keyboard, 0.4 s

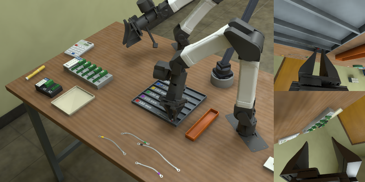R -109 764 1283, -84 37 -39, 29 -31 -91, 75. L 78 859 855, -26 85 -45, 86 -1 -51, 15. Camera 878, -5 64 77, 100 8 0

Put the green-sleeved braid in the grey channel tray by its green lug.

L> a13 r46 s9 i1 e18 j1 x1
